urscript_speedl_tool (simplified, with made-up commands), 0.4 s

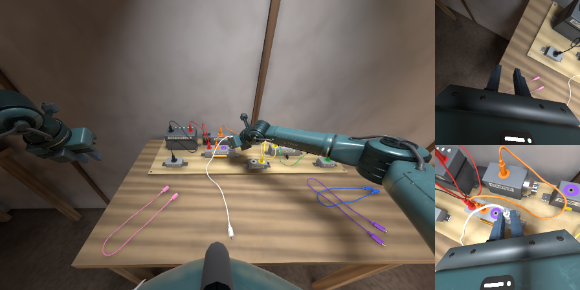R 71 422 549, -37 72 59, 86 1 52, 13. L -383 301 322, -11 90 41, 97 0 26, 26. Base. Head 0 38. Camera 511, 0 62 79, 100 0 0

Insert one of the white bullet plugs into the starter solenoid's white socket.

right: speedl(in_tool([-0.019, -0.001, 0.017, 0.00, 0.00, 0.00]), a=5)
right: rq_move(254)
left: speedl(in_tool([0.000, 0.000, 0.000, 0.00, 0.00, 0.00]), a=5)
left: rq_move(194)
set_base([0.000, 0.000, 0.000])
set_head([0.00, 0.00])
